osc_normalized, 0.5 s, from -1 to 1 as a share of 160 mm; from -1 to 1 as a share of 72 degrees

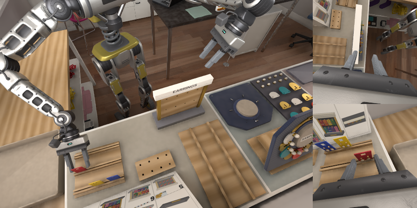R 481 -511 861, 72 -33 -61, -41 -91 0, 52. L 569 86 1126, -24 -44 -87, -88 48 0, 45. Base. Camera 786 -333 1491, -43 34 -83, 65 76 -3

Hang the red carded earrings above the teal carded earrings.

[0.025, -0.012, -0.019, 0.000, 0.000, 0.000, 0.28, 0.000, 0.000, 0.000, 0.000, 0.000, 0.000, 0.19, 0.000, 0.000, 0.000]
